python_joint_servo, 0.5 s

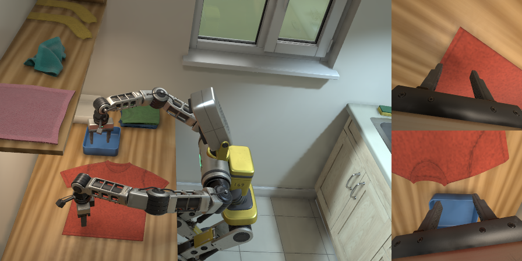R joints 113 18 -106 54 -69 93 -73, 578 -152 921, 6 0 -100, 96 28 6, 65. L joints 113 25 -124 51 -59 84 35, 593 250 864, 3 -2 -100, 27 -96 2, 59. Torso joints 230. Base. Camera 371 1259 2226, -13 -76 -64, -99 5 14
right.servo_j([1.974, 0.315, -1.857, 0.942, -1.206, 1.626, -1.270])
right.gripper.move(0.065)
left.servo_j([1.975, 0.429, -2.164, 0.893, -1.023, 1.468, 0.605])
left.gripper.move(0.059)
torso.move(0.230)
base.move(0.000, 0.000, 0.000)

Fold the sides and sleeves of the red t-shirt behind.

right.servo_j([1.925, 0.286, -1.872, 0.943, -1.210, 1.583, -1.136])
right.gripper.move(0.061)
left.servo_j([1.923, 0.419, -2.179, 0.836, -1.021, 1.467, 0.924])
left.gripper.move(0.056)
